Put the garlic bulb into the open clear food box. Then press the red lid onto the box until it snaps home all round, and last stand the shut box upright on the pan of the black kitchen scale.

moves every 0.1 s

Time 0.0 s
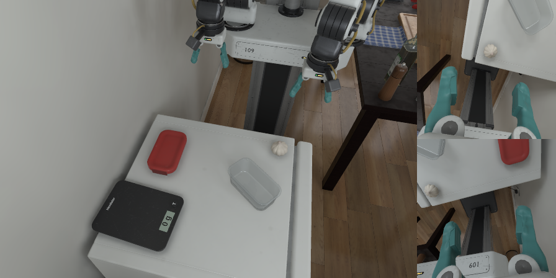C549 R501620424500600500403500523072e522530491 L565625397500600500403500523072e600533455

R501499501 L501499501
R505502499 L505499498499499500500
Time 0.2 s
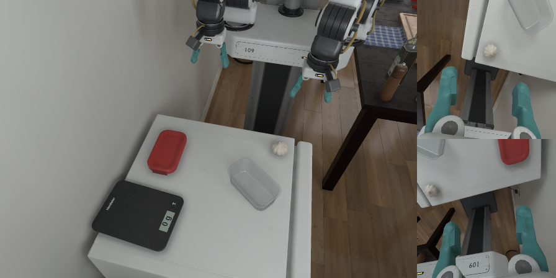C549 R501620424500600500403500523072e522530491 L565625397500600500403500523072e600533455

R512506496500501500500 L511499493497497501500
R524515491500502500500 L522499483494493502500
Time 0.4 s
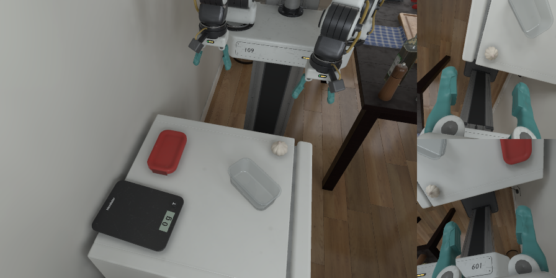C549 R503621424500600500403500524072e522530490 L566625396500600499402500522072e601533455

R536523486500503500500 L535499473491488503500
R546531483500504500500 L545499465488485503500
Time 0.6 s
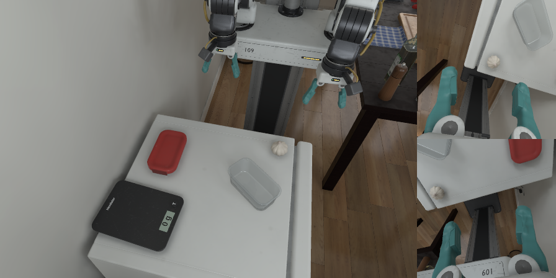C549 R511626420500600500403500526072e522531486 L574625389498600491401499512072e602533455

R550535482499505500500 L550499461486483503500
R551539484499505500500 L552498460486483503500
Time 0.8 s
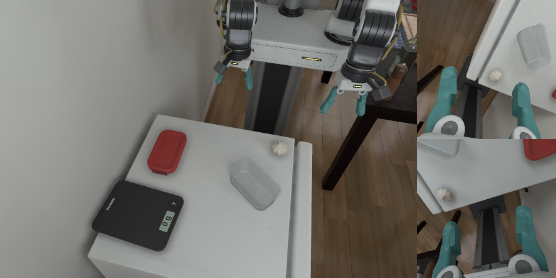C549 R518632417500600500404499529072e522532479 L581625383497599485400498504072e604533455

R550541487499504500500 L552498460486483504500
R549543489499504500500 L551498461486483503500
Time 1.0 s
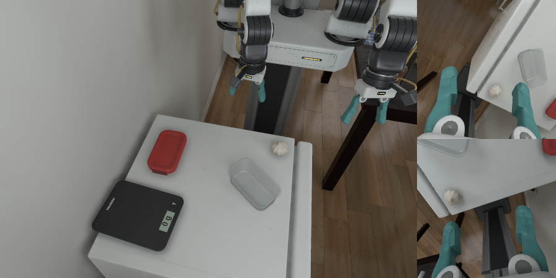C549 R530642413499600500405499532072e523534471 L594625373496596473401494490072e605533454

R548544492499504499500 L548498463486483503500
R546546494499504499500 L540498470488486502500
